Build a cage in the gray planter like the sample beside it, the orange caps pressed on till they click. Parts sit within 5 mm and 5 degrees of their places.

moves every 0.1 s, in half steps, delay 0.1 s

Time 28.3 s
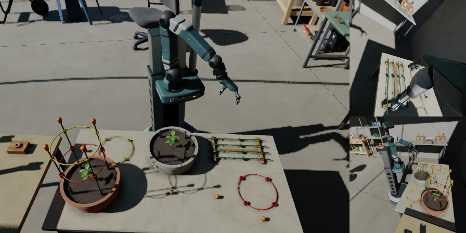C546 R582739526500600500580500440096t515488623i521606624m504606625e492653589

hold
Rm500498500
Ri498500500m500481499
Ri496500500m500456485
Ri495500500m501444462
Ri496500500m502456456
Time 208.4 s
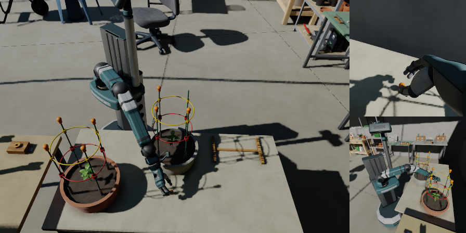C546 R498804415553585496492499400034t515523624i524572625m507571625e430718512

R500540502502500500500
R508548502
R514536499500498500500
R510520499
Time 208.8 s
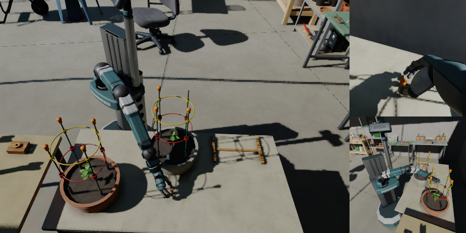C546 R499811415553585496493500400034t515523624i524572625m507571625e431723511

hold
R500500500
Rt500504500i500496500m500494500
hold
Rt500504500i500496500
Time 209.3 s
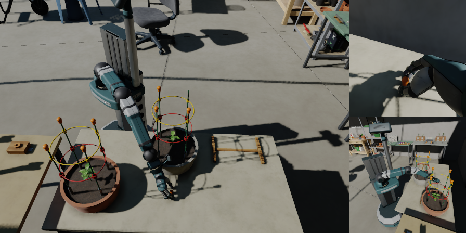C546 R500813415553585496493500400032t515523624i524571625m507570626e431726511

Rt500504500i500496500m500494500
Ri500496500m500494500
Rt500503500i500496500m500494500
Rt500504500i500496500m500494499
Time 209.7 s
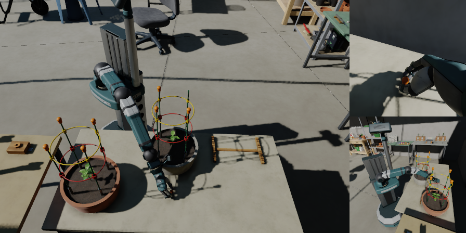C546 R500813415553585496493500400021t515528624i524566625m507562626e431726511

Ri500496500m500494499
Rt500499500i500496500m500499499
Ri500495500
Ri500495500
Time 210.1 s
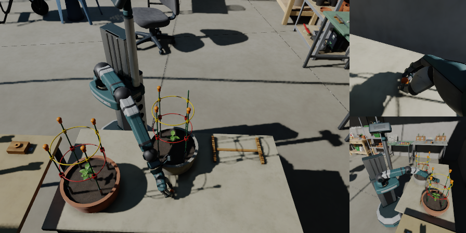C546 R500813415553585496493500400016t515529625i524561625m507559626e431726511

Ri500495500
Rt500503500i499500500
Rt500509498i499498499m499497499
Rt501512497i499497498
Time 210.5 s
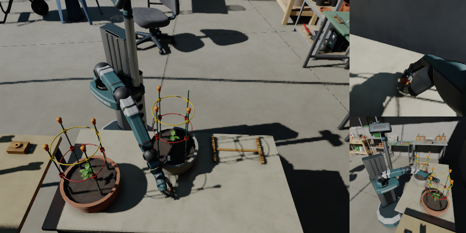C546 R500813415553585496493500400016t515527625i524557626m507559625e431726511

Ri499495498m499496498
R500494500t501511497i499494498m500495498
R500474500t501510498
R500452500
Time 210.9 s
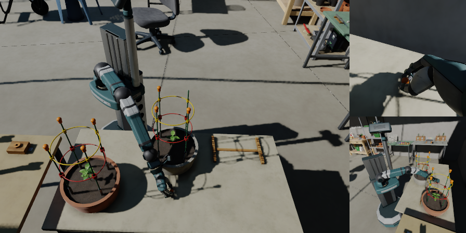C546 R500813415553585496493500400013t515530624i524558625m506558625e431726511

R500440500
R500444500
R500464500
R500484500
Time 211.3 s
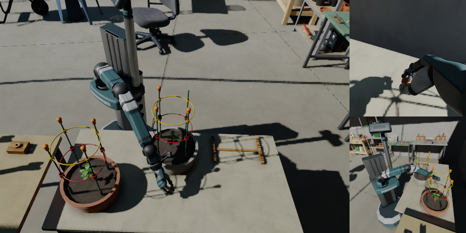C546 R500802415553585496493500400013t515530624i524558625m506558625e431718512

hold
R500498500
hold
hold
hold
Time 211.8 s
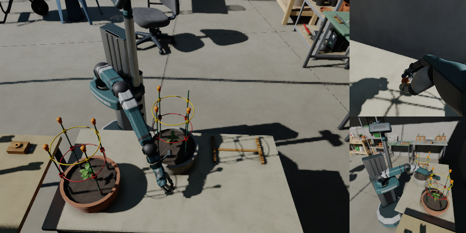C546 R500800415553585496493500400013t515530624i524558625m506558625e430717512

R496460496502502500500
R489420491506504502500
R483390487508506504500t501511497
R479390485510506503500t501510497
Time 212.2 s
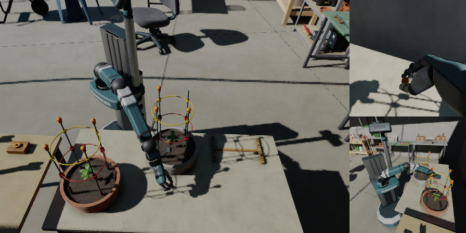C546 R498790413552585498492503400013t515530624i524558625m506558625e429713513

R479386485512506503500
R479386491512506503500
R480384495512506503500
R482386499512506501500
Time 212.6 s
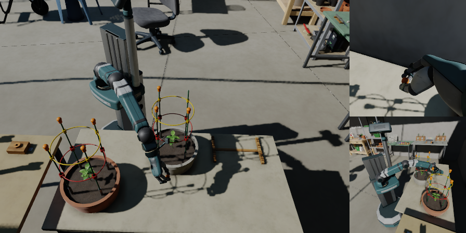C546 R494767411550586502487510401013t515530624i524558625m506558625e426704515

R484384505510506501500
R487386513510506501500
R489386523510506499500
R492390530508506500500
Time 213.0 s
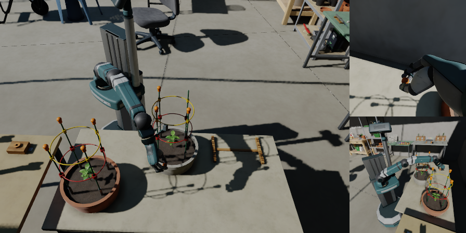C546 R491743413550586506482517403013t515530624i524558625m506558625e424700516

R498392540506504500500t501512497i498494498m499495498
R501396548506502498500t501510497
R507400558m500495498
R512406565504500496500
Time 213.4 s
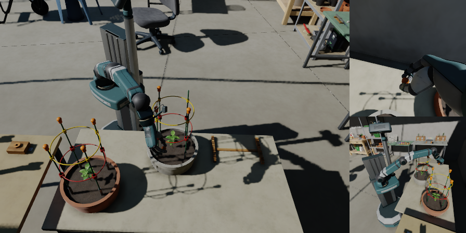C546 R490722421551585509480522405013t515530624i523558625m506558625e423692520

R518414577502498496500
R520424583500494496500
R525432591496492494500
R531440596496490494500
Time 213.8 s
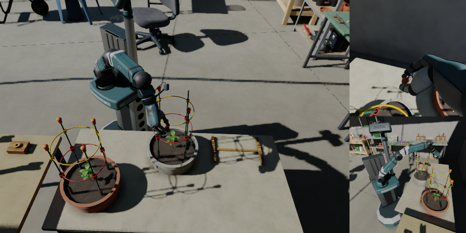C546 R494705437554584510483522404013t515530624i523558625m507558625e421679531

R535450600494488494500
R537458600494486494500
R542464602492484492500
R546470606492482492500
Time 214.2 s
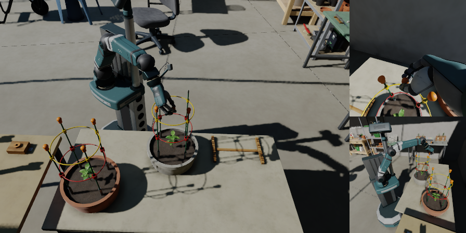C546 R501695457557582511492518402013t515530624i523558625m507558625e417666546

R550478607490478495500
R552484605490476495500
R554490603488474497500
R556494601486472499500i499495498
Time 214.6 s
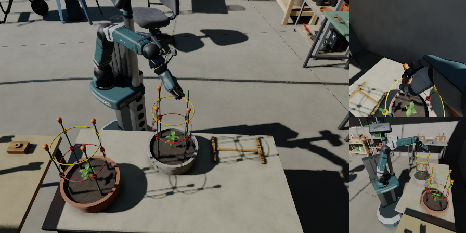C546 R511691478558580513508511401013t515530624i523558625m507558625e412659559

R548504580488474501500
R537514554490478505500
R524514531494486504500
R515508519496492502500
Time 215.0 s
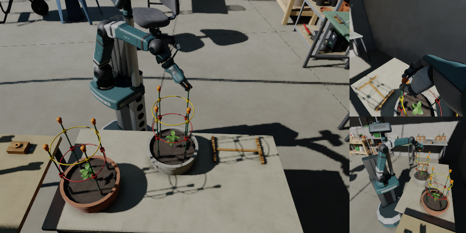C546 R520692492554582516525503403013t515530624i523558625m507558625e411657565

R507504510498496500500
R504502504
hold
R500500502
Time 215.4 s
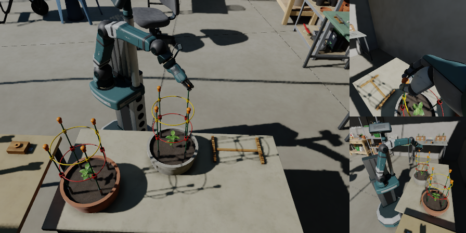C546 R521693493554583517527502404013t515530624i523558625m507558625e412657565

hold
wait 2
R496508502
R490516505498500498500
R492516504
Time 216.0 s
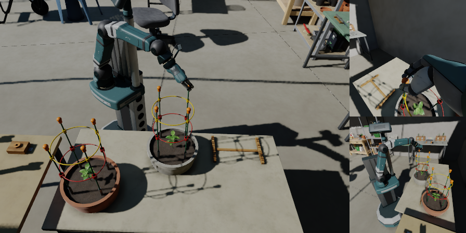C546 R521694494554583517527502404013t515530624i523558625m507558625e412657565

R496512502
R500510500
hold
Rt500511497i499494498m499495498
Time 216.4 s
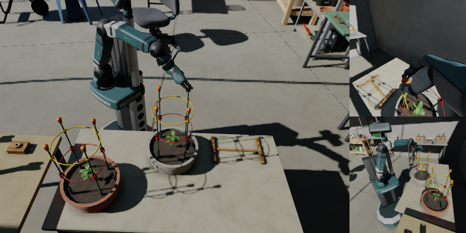C546 R520696494555582516527500404013t515530624i523558625m507558624e410656566

R500506498t500513497i499493498m499494498
Rt500514496i499492497m499493497
hold
Rm500494497
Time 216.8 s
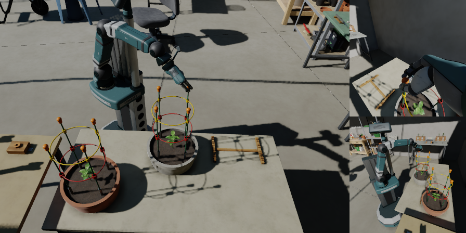C546 R520696494555582516527500404012t515530624i524558625m506557624e410656566

hold
R500504500
R500498500
R500492500
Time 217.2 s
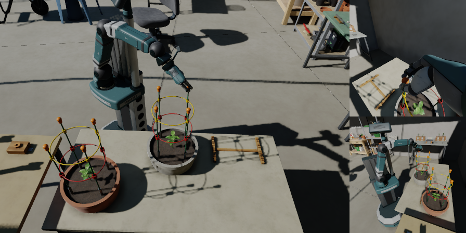C546 R520696494554582516527500404012t515530624i524557625m506557624e410656566

R500490500
R500492500t500509498i499496499m500496499
R500496500
hold
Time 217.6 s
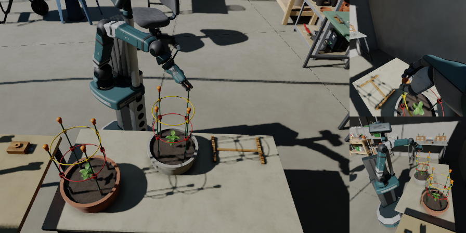C546 R520694494554582516527501404013t515530624i524558625m506558625e410656566

hold
R500504500502502498500
R500508500504504496500
R498512500504504498500
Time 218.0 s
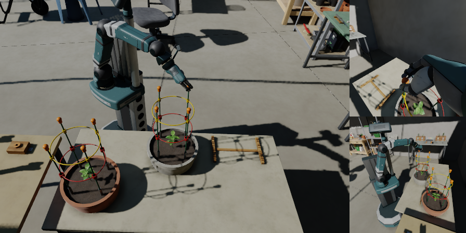C546 R520695494555582516526501404013t514530624i524558625m507558625e410656566

R498510500
R498510500
Rt501511497i499494498m499495498
Rt502511497i499494498m499494498
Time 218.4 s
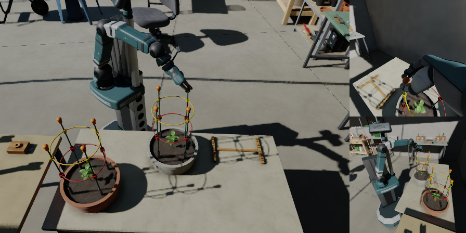C546 R520697494556581516525502403010t515532624i524556625m507557625e410656566

R500502500t501509498i499496499m499495498
Rt501510497i499496498m500494497
Rt500508498i499497499m500495498
Rt500510497i499496498m500495497
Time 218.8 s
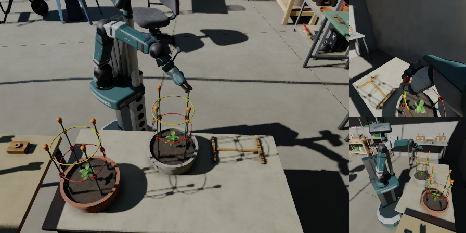C546 R520697494556581516525502403008t516533624i524555624m506556624e410656566

R500502500t500508498i499497499m500496498
R500500500t499507498i499498499
R500494500
R500488500
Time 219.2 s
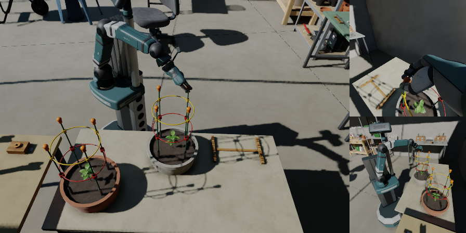C546 R520697494556581516525502403008t516533624i523555624m506556624e410656566

R500488500i500499500
R500492500500502498500
R500496500
R500498500500500500500
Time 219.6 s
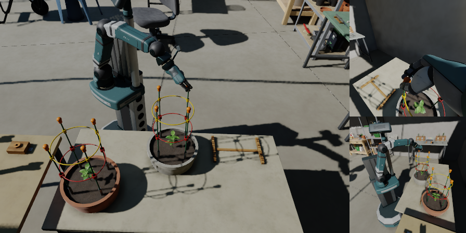C546 R520695494556581516525502403008t515533624i523555624m506557624e410656566

hold
hold
R500502502500502496500
R500504506500504492500
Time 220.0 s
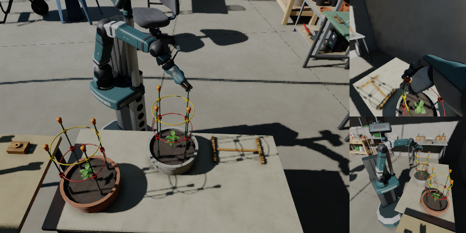C546 R520695494556581516525502403008t515533624i523555624m506557624e410656566

R498504508502504492500
R498504508502504492500
R500506506500504492500
R500506506500502492500
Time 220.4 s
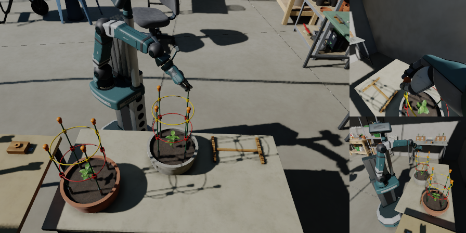C546 R520696495561577515522502402008t515533624i523555624m506557624e408655568

R500508504500502494500
R500510502t498508498i500497499m500494498
hold
R502510500t498509497i499496499
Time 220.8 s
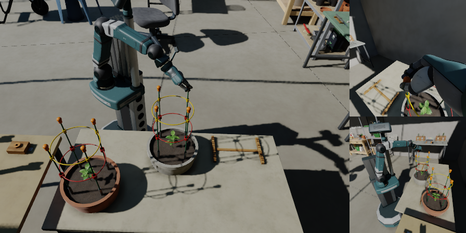C546 R520697496565575514521500402008t515533624i524555624m507557624e407655569

Rt499511497m499493498
Rt499513496i499496499m499493497
hold
Ri499495498m499493497
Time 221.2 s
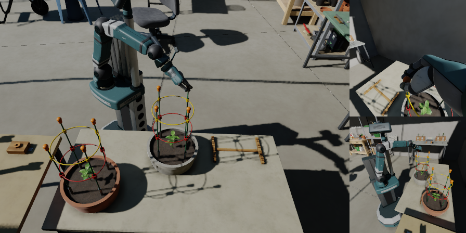C546 R520697496565575514521500402007t516533624i524555625m506556624e407655569

hold
hold
R500500500
R500494502
